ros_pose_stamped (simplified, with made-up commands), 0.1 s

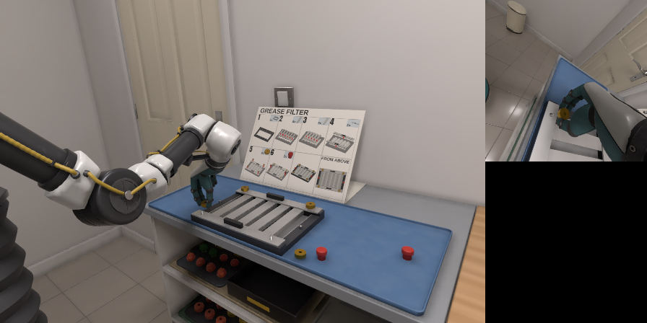R 544 -267 912, 0 0 -100, 48 88 0, 18, tips 15 29 125, 24 62 125, 6 63 125, -10 43 56, -22 42 51. Base. Camera -164 -690 1284, 88 37 -30, 36 -93 -7
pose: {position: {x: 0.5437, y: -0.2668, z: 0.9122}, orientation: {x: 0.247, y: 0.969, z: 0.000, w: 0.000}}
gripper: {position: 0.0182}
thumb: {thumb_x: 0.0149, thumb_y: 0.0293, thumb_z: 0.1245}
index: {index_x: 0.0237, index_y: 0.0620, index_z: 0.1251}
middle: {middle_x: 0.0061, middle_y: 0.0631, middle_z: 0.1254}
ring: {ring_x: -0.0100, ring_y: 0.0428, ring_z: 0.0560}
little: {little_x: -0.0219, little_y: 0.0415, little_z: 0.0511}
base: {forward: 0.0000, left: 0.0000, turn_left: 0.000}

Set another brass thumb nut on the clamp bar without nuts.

pose: {position: {x: 0.5300, y: -0.2661, z: 0.9117}, orientation: {x: 0.247, y: 0.969, z: 0.000, w: 0.000}}
gripper: {position: 0.0027}
thumb: {thumb_x: 0.0170, thumb_y: 0.0475, thumb_z: 0.1193}
index: {index_x: 0.0220, index_y: 0.0540, index_z: 0.1232}
middle: {middle_x: 0.0057, middle_y: 0.0531, middle_z: 0.1212}
ring: {ring_x: -0.0102, ring_y: 0.0431, ring_z: 0.0558}
little: {little_x: -0.0215, little_y: 0.0415, little_z: 0.0511}
base: {forward: 0.0000, left: 0.0001, turn_left: 0.000}
